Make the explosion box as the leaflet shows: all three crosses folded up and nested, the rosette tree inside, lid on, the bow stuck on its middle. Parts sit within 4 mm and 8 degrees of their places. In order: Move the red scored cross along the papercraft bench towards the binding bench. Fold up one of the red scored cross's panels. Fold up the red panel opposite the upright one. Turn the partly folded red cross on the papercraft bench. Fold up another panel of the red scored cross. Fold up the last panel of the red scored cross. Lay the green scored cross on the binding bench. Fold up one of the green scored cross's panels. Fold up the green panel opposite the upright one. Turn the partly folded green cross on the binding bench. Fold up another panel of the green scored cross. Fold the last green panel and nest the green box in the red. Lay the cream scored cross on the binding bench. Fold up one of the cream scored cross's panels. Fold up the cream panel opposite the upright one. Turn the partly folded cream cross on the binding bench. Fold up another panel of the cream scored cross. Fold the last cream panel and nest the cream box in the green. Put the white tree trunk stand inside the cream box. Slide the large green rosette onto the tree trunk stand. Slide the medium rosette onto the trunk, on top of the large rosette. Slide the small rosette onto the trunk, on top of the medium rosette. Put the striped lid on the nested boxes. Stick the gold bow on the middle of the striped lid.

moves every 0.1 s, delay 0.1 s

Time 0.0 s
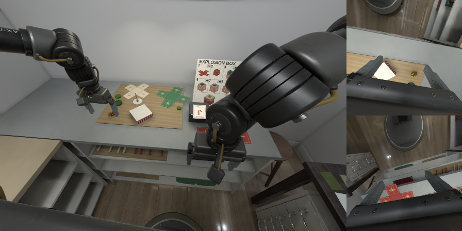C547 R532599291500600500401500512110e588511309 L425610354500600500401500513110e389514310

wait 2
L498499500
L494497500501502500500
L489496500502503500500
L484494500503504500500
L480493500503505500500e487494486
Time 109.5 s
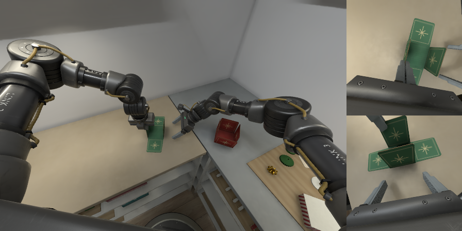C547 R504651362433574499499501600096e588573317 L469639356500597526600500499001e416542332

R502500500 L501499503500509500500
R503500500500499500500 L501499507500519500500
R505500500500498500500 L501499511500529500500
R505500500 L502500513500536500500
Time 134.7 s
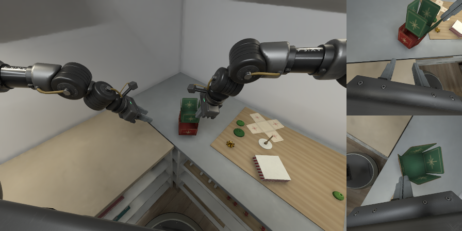C547 R531608350475594524501475597000e603528311 L477609349556577532549500413045e380536312

R500533508
R500538501
R500538500
R500538499e500524504
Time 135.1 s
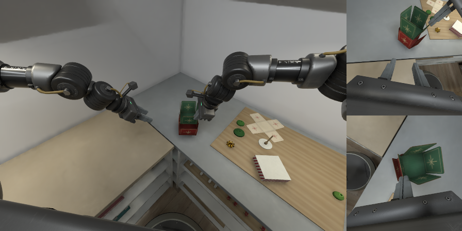C547 R531619355475594525501475597000e602536314 L477609349556577532549500413045e381536312

R500536500e497522504
R500529500499500500500
R501521501498500500500
R500515503494500501500
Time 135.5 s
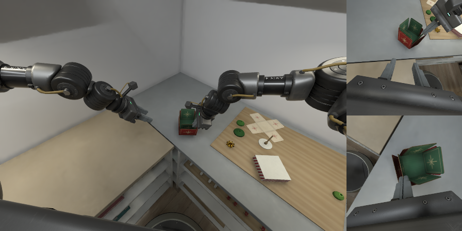C547 R531633355475594524500475597000e601545316 L477609349556577532549500413045e381536312

R500513505491500501500
R500510506490500500500
R500508504494500500500
R500505499502500500500
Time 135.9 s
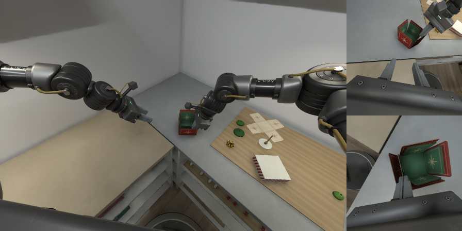C547 R530638357474596515501485599000e597549317 L477609349556577532549500413045e380536312

R500503494509500500513
R501501494509500500500
hold
R500500500
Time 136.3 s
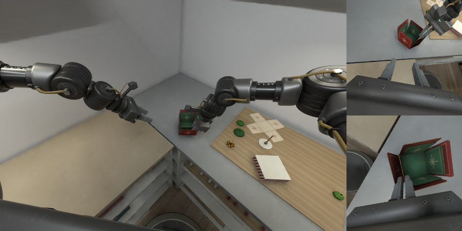C547 R531639356475594521501478598013e599550317 L477609349556577532549500413045e380536312

R499500500
hold
hold
hold
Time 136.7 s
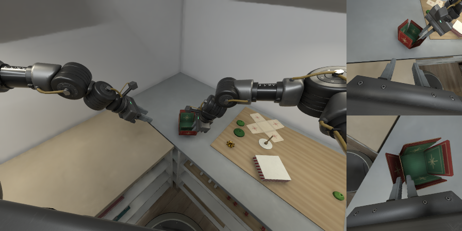C547 R531639356474594522501478598013e600550316 L477609349556577532549500413045e381536312

hold
hold
R500491498
R500481496
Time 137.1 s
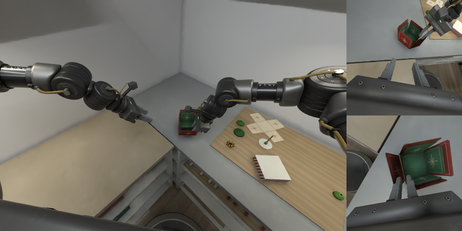C547 R531639356474594522501478598013e600550316 L477609349556577532549500413045e381536312

R500471496
R502468498500502500505
R513467502499511501500
R527471504498523503513
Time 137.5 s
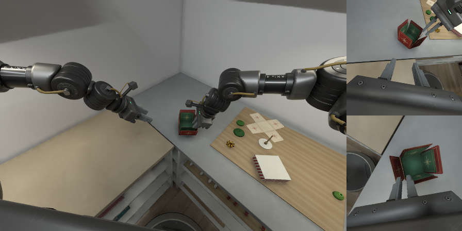C547 R531629355474594522502478597013e601544315 L477609349556577532549500413045e381536312

R540485506498535505500
R547500506499542506507
R552510506500546507500e529508487
R552512507501546507508e527510487
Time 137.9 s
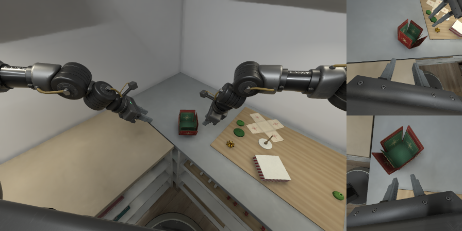C547 R546624357481593531547481586033e611541311 L477609349556577532549500413045e380536312

R551512507501546507500e525511487
R551512507502547506508e519513490
R551511507504547506500e515511492
R552512506505547505507e511511494
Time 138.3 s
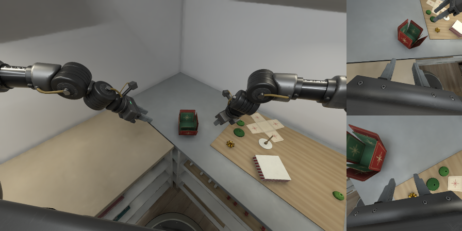C547 R566629360495591541590487542049e621545307 L477609349556577532549500413045e381536312

R552512507505547504500e505508497
R551513507505546503508
R550512507506547502500e493501504
R550511507507547501508e487499509
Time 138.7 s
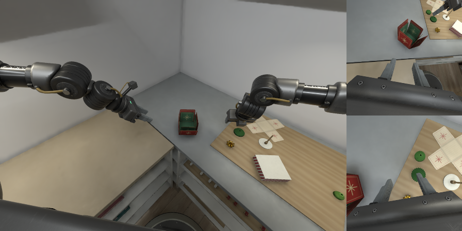C547 R586633363516589544598492481064e624548305 L477608349556577532549500413045e380536312

R551510507507547499500e481494511
R551511507507547498508e475498515
R551512507507547497500e470501517
R549511507506546497503e468506517
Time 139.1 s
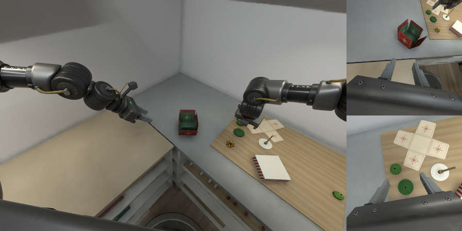C547 R605638366541585534568496427080e618548309 L477609349556577532549500413045e381536312

R541508506505539497500e472512514
R531505504504529497500
R516504502502516498500
hold
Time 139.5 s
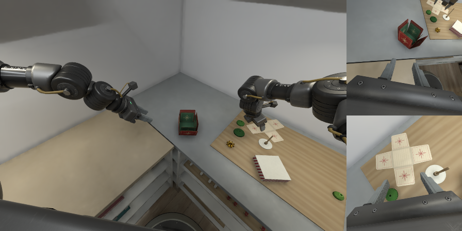C547 R620641368556581516527500404084e608552313 L477609349556577532549500413045e381536312

hold
R499499500
hold
R502507502
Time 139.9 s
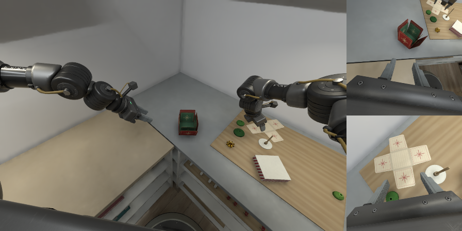C547 R621641369557581514524500403084e606553314 L477609349556577532549500413045e381536312

R504520505500499499500
R505528505
R503527503
R502520501
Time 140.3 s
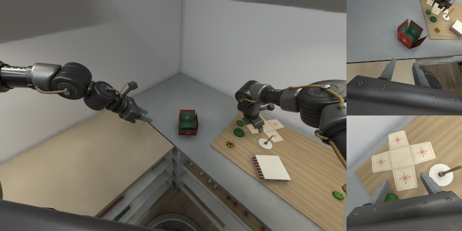C547 R622649370557581515525500403084e604558315 L477609349556577532549500413045e381536312

R500514500
R500508500
hold
R500501500500500500470
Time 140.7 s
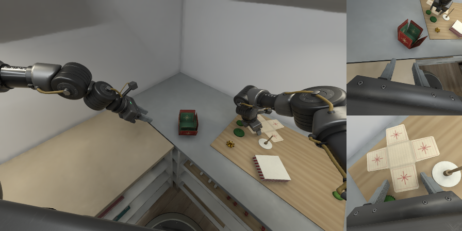C547 R622653370557581515525500403084e603563315 L477609349556577532549500413045e381536312

hold
hold
hold
hold
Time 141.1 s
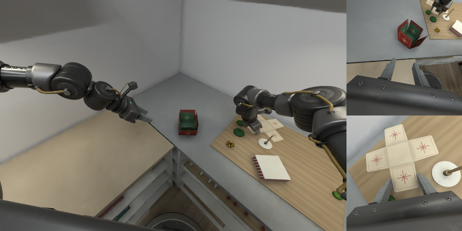C547 R622653370557581515525500403065e603563315 L477609349556577532549500413045e381536312

hold
hold
hold
R500501500500500500520
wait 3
